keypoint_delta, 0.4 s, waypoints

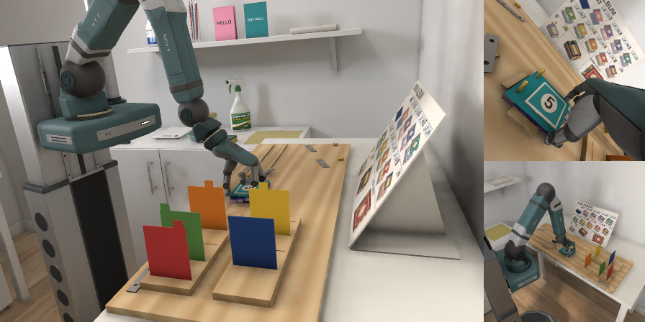R -24 374 886, -2 100 -8, 96 0 -29, 52, tips 15 1 125, 15 93 125, 6 43 72. Base. Camera 414, -3 31 95, 100 9 0

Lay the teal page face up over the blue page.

R500501500497500501506500499t500498500i500502500m500500500
